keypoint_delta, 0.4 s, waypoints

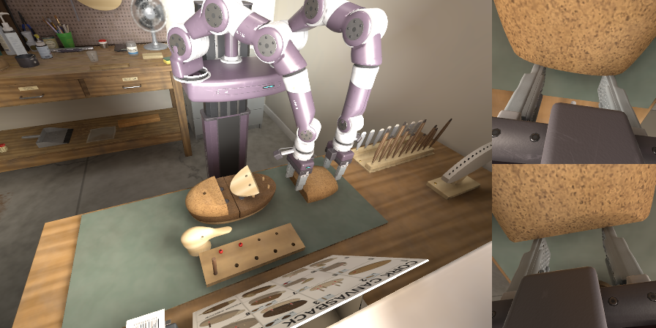R 205 597 602, -3 100 -1, 35 0 -94, 61. L 368 599 664, 1 100 1, -35 0 94, 61. Base. Camera 644, 3 65 76, 100 -4 0

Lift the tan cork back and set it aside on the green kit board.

R503499501509500496509499506 L498502500498500492499499502 B500500500
